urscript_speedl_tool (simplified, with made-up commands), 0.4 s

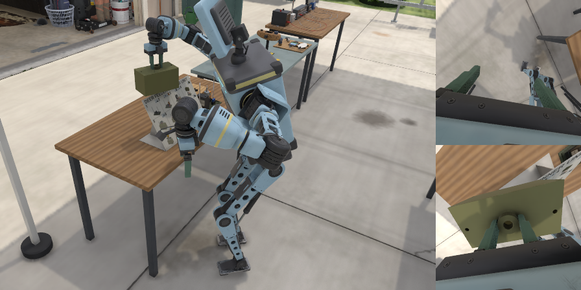R -282 715 1786, -1 100 0, 78 1 62, 39. L -74 753 1005, 1 100 0, -21 0 98, 110. Base. Camera 1134, 3 55 83, 100 -5 0

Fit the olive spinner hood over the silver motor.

right: speedl(in_tool([0.000, 0.000, 0.000, 0.00, 0.00, 0.00]), a=5)
right: rq_move(255)
left: speedl(in_tool([0.000, 0.000, 0.000, 0.00, 0.00, 0.00]), a=5)
left: rq_move(0)
set_base([-0.163, -0.123, 0.146])
